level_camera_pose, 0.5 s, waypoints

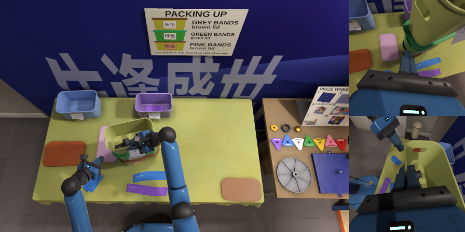R -207 1063 281, -80 60 -5, -25 -26 93, 10. L -364 1151 239, 25 72 65, 93 0 -36, 0. Base. Camera 2247, 0 93 38, 100 0 0
R448766320420560495475474593010 L409788310525572565593500464000 B500500500

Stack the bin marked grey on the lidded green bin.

R448766320420560495475474593045
